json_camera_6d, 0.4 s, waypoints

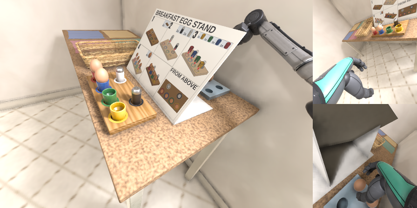R 200 -149 552, -17 80 57, -77 -47 43, 62, tips 15 8 124, 24 86 125, 6 86 125, -10 40 66, -22 39 60. L -431 39 60, -11 75 66, -6 65 -75, 62, tips 15 -8 124, 24 -85 126, 6 -85 125, -10 -41 66, -22 -39 59. Base. Head -18 20. Camera 1105, 11 -75 -65
{"right": {"position": [0.200, -0.149, 0.552], "rotation": [-0.618, 0.363, -0.698, -0.767, -0.473, 0.433], "gripper": 0.062, "thumb": [0.015, 0.008, 0.124], "index": [0.024, 0.086, 0.125], "middle": [0.006, 0.086, 0.125], "ring": [-0.010, 0.040, 0.066], "little": [-0.022, 0.039, 0.060]}, "left": {"position": [-0.431, 0.039, 0.060], "rotation": [0.993, 0.116, 0.028, -0.055, 0.654, -0.755], "gripper": 0.062, "thumb": [0.015, -0.008, 0.124], "index": [0.024, -0.085, 0.126], "middle": [0.006, -0.085, 0.125], "ring": [-0.010, -0.041, 0.066], "little": [-0.022, -0.039, 0.059]}, "base": [0.000, 0.000, 0.000], "head": [-0.314, 0.351]}

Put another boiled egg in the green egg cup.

{"right": {"position": [0.195, -0.118, 0.582], "rotation": [-0.618, 0.363, -0.697, -0.767, -0.474, 0.433], "gripper": 0.063, "thumb": [0.015, 0.008, 0.124], "index": [0.024, 0.086, 0.125], "middle": [0.006, 0.086, 0.125], "ring": [-0.010, 0.040, 0.066], "little": [-0.021, 0.039, 0.060]}, "left": {"position": [-0.431, 0.039, 0.060], "rotation": [0.993, 0.116, 0.028, -0.055, 0.654, -0.755], "gripper": 0.062, "thumb": [0.015, -0.008, 0.124], "index": [0.024, -0.085, 0.125], "middle": [0.006, -0.085, 0.125], "ring": [-0.010, -0.041, 0.066], "little": [-0.021, -0.039, 0.059]}, "base": [0.000, 0.000, 0.000], "head": [-0.314, 0.350]}
